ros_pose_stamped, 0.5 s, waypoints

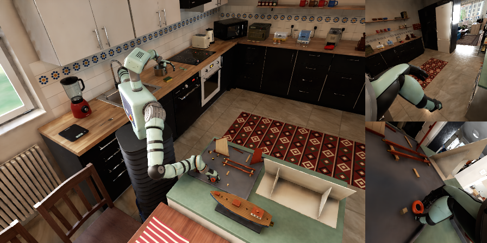R 238 -473 18, 2 -2 -100, 77 -63 3, 25, tips 14 20 105, 18 58 105, 3 57 105. L 401 403 437, 0 -57 -82, -100 0 0, 62, tips 13 -2 105, 20 -77 106, 5 -77 106. Base. Camera -304 -1223 1164, 35 73 -58, 88 -48 -7
right_pose: {position: {x: 0.2376, y: -0.4731, z: 0.0182}, orientation: {x: 0.904, y: 0.427, z: 0.005, w: 0.013}}
right_gripper: {position: 0.0252}
right_thumb: {thumb_x: 0.0141, thumb_y: 0.0201, thumb_z: 0.1050}
right_index: {index_x: 0.0175, index_y: 0.0584, index_z: 0.1054}
right_middle: {middle_x: 0.0034, middle_y: 0.0574, middle_z: 0.1054}
left_pose: {position: {x: 0.4007, y: 0.4032, z: 0.4367}, orientation: {x: 0.673, y: -0.676, z: 0.213, w: 0.210}}
left_gripper: {position: 0.0622}
left_thumb: {thumb_x: 0.0129, thumb_y: -0.0020, thumb_z: 0.1046}
left_index: {index_x: 0.0196, index_y: -0.0769, index_z: 0.1057}
left_middle: {middle_x: 0.0051, middle_y: -0.0768, middle_z: 0.1055}
base: {forward: 0.0000, left: 0.0000, turn_left: 0.000}

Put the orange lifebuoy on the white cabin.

right_pose: {position: {x: 0.2420, y: -0.4705, z: 0.0205}, orientation: {x: 0.904, y: 0.427, z: 0.004, w: 0.007}}
right_gripper: {position: 0.0446}
right_thumb: {thumb_x: 0.0125, thumb_y: 0.0106, thumb_z: 0.1046}
right_index: {index_x: 0.0175, index_y: 0.0674, index_z: 0.1054}
right_middle: {middle_x: 0.0034, middle_y: 0.0674, middle_z: 0.1054}
left_pose: {position: {x: 0.4016, y: 0.4019, z: 0.4368}, orientation: {x: 0.673, y: -0.676, z: 0.213, w: 0.211}}
left_gripper: {position: 0.0625}
left_thumb: {thumb_x: 0.0130, thumb_y: -0.0015, thumb_z: 0.1050}
left_index: {index_x: 0.0195, index_y: -0.0770, index_z: 0.1057}
left_middle: {middle_x: 0.0050, middle_y: -0.0769, middle_z: 0.1055}
